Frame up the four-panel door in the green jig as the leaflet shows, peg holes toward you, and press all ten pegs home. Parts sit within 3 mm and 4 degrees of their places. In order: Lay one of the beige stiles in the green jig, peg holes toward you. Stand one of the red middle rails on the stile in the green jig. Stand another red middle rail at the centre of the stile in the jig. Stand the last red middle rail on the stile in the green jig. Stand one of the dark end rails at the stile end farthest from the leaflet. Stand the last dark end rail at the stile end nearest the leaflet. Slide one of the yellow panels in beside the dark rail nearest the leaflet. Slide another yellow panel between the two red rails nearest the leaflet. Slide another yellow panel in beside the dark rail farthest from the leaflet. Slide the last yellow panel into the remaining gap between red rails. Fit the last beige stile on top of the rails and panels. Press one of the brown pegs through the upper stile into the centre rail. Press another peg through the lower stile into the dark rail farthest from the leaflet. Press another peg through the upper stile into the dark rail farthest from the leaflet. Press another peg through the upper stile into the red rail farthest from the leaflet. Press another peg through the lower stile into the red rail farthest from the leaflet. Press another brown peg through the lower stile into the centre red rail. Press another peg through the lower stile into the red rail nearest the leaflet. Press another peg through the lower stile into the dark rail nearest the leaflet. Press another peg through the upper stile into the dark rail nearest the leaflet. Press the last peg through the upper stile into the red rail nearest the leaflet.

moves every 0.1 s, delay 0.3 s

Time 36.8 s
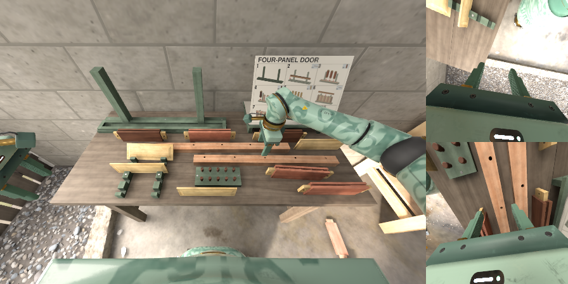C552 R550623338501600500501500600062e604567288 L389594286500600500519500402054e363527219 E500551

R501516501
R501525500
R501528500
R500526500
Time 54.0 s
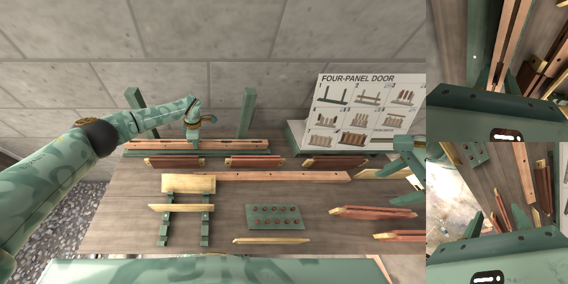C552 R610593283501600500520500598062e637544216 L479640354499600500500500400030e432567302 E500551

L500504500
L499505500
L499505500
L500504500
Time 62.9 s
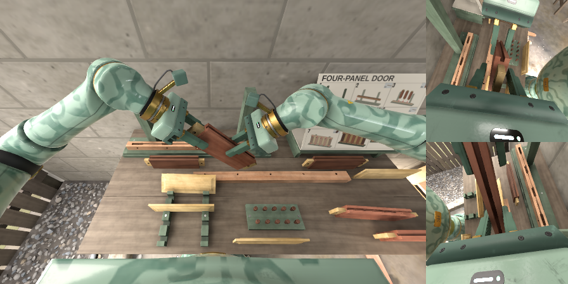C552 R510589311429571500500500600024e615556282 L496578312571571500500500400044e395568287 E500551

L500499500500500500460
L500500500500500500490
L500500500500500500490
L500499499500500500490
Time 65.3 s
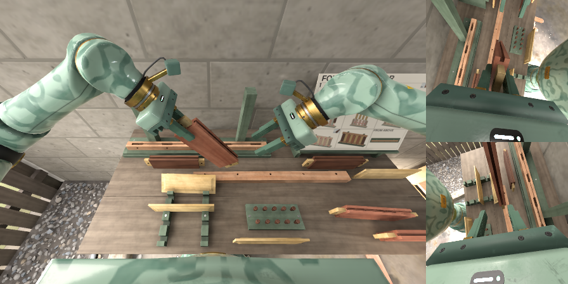C552 R531583309437578500500500600046e625549271 L484574314557582501500500400024e392559289 E500551

R552513492500500485500 L460504530500500518500
R552513492500500485500 L461511535500500517500
R545512493499500486500 L463515538501500516500
R535509495499500489500 L464517540501500516500
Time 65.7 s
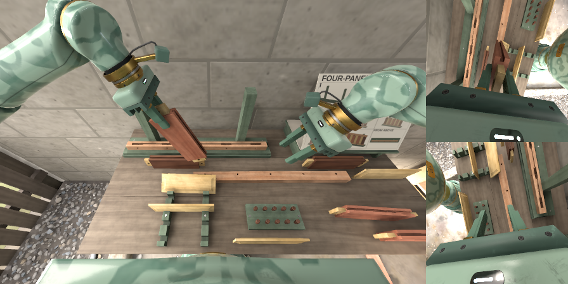C552 R553588306454589500500500600046e632545260 L467572323533594500500500400024e389545289 E500551

R522506497500500493500 L468517540501500514500
L475517538500500511500
R502501498 L483515534500500508500
L491511529501500505500
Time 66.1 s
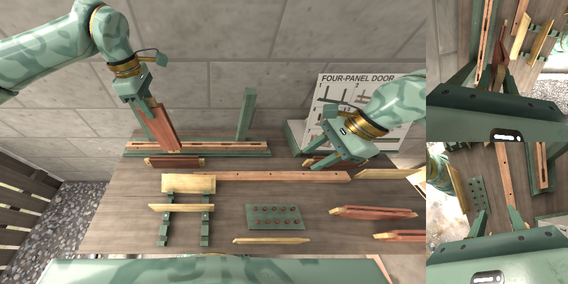C552 R570593304470595500500500600046e635543250 L451579339509600500500500400024e392537292 E500551

L496507519
L499503508
hold
hold
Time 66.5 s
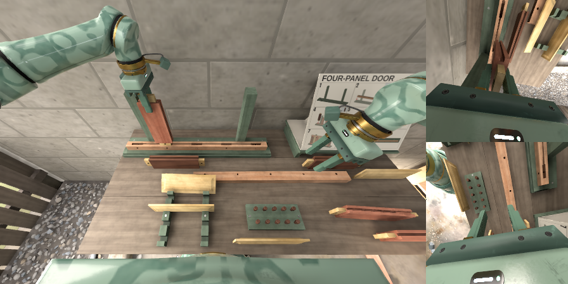C552 R571593304472596500500500600046e636542249 L445585353499600500500500400024e400535297 E500551

R500499500
L501500500
L501502501
L501504502
L501505501
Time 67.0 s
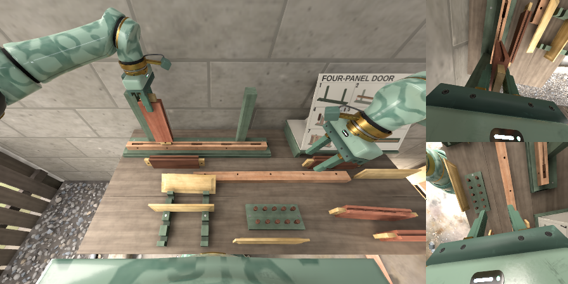C552 R571593304472596500500500600046e636542249 L445585354499600500500500400024e401536297 E500551

L500504500
L500504500
L500505499
L500505499
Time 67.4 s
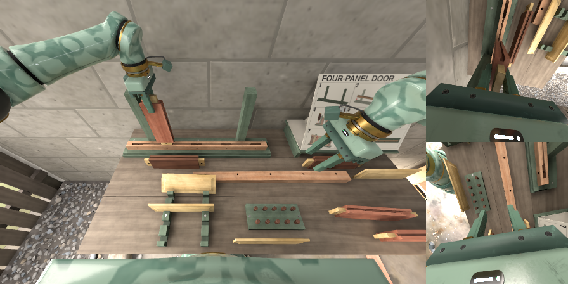C552 R571593304472596500500500600046e636542249 L445588355499600500500500400024e401537298 E500551

L500504499
L500504500
L500505500
L500505499
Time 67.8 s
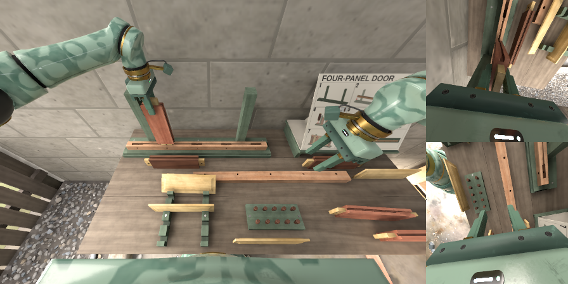C552 R571593304472596500500500600046e636542249 L445590355499600500500500400024e401538298 E500551

L500504499
L500504499
L500505500
hold
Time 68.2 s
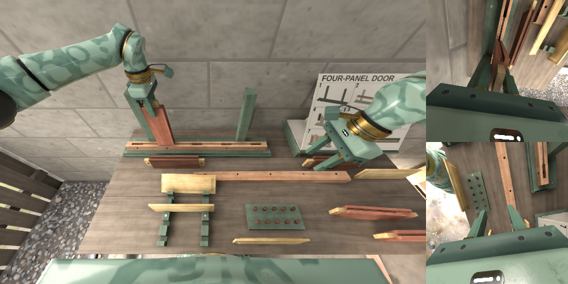C552 R571593304472596500500500600046e636542249 L445592355499600500500500400024e401539298 E500551

L500499500
hold
hold
hold
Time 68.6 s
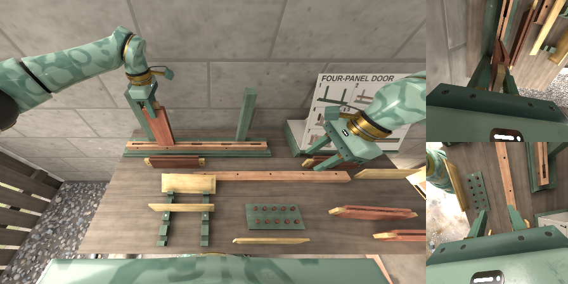C551 R571593304472596500500500600046e636543250 L445594355499600500500500400024e401540298 E500551

hold
hold
R501500499 L500499499500500500513
R509503496500500499500 L500500499
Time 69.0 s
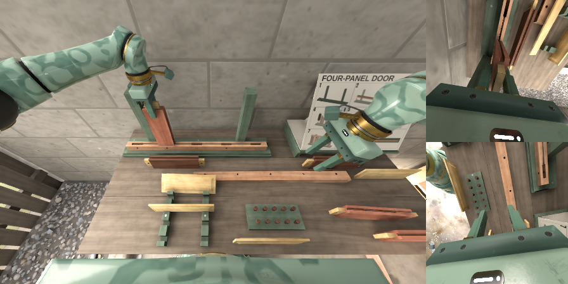C552 R571593304472596500500500600046e636542249 L445594355499600500500500400024e401540298 E500551

R519506493500500498500 L500498499
R531511489500501496500 L501488499
R540515486500501495497 L501476500
R545516483500501494500 L500464499
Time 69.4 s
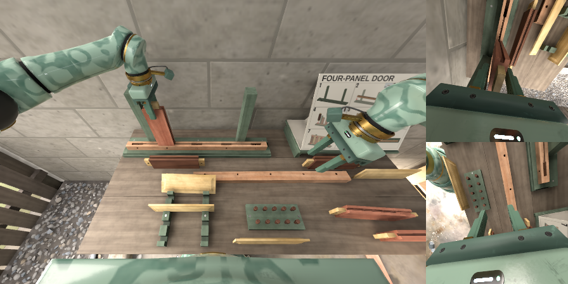C552 R574594303472596500500500600046e636542248 L445594355499600500500500400037e401540298 E500551

R546516483500502494500 L502458497500500498500
R546516484500502494500 L512464486500500492500
R546517484499501494500 L522476474500500487504
R546516483499501494500 L527486466500500483500
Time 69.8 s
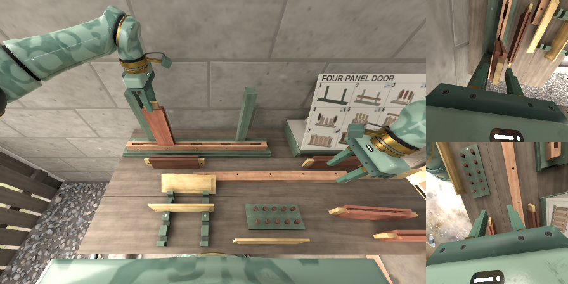C552 R591600297479598501502500600043e638541235 L445582355500600500500500400037e401535298 E500551

R546516483500501494500 L530490463500500480500
R546517483500501494500e498496478 L531492461500500480500
R546517484500501494500 L532492461500500480503
R546516485500502494500 L532492462499501479500
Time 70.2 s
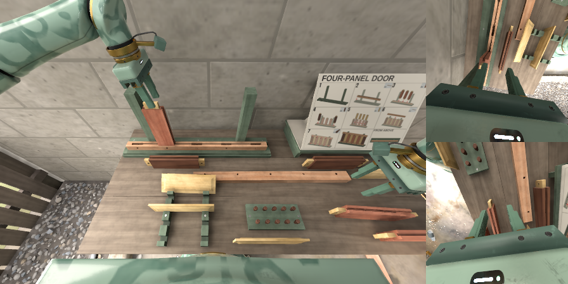C552 R610608290487599500504500600043e638537223 L455573344519598501500501400041e396534294 E500551

R545518484500502494500 L532492462499501479500e487532487
R537523487500501494500 L530491463499500480500
R529529490 L530491463499500480500
R517527494500500498500 L525492470500500483500
